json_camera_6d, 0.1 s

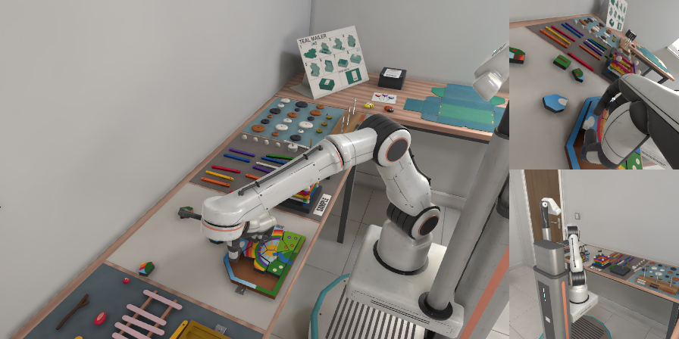R -29 213 1039, -1 76 65, 45 -57 69, 19, tips 25 38 155, 24 93 157, 9 64 89, -15 61 79, -31 59 72. Camera 787, -1 -82 -57
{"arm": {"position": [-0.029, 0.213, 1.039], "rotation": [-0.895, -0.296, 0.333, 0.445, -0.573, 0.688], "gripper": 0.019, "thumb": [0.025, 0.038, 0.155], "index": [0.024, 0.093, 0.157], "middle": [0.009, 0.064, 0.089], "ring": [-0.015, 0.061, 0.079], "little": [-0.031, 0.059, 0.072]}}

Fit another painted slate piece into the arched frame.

{"arm": {"position": [-0.028, 0.215, 1.041], "rotation": [-0.895, -0.297, 0.333, 0.446, -0.573, 0.688], "gripper": 0.018, "thumb": [0.025, 0.037, 0.155], "index": [0.024, 0.094, 0.157], "middle": [0.009, 0.064, 0.089], "ring": [-0.015, 0.062, 0.079], "little": [-0.031, 0.059, 0.072]}}
